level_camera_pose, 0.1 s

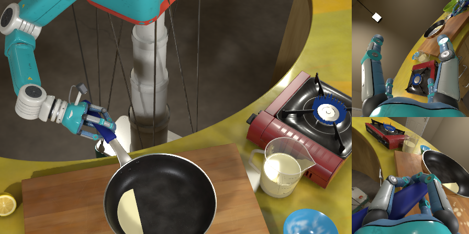R -119 1082 813, 94 32 -13, -25 40 -88, 1, tips 0 -7 121, 12 0 121, 0 8 122, 6 0 118. L 350 870 1246, -20 7 -98, -98 -1 20, 126, tips 0 73 123, 73 0 123, 0 -73 123, -73 0 123. Camera 1268, 3 78 62, 100 -4 0
R470770453594532487475540412001t500500500i500500500m500500500r500500500 L587718562480507402402499520126t500500500i500500500m500500500r500500500

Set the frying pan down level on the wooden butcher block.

R468777454594529482471537412000t500524480i468500473m500463464r528500468
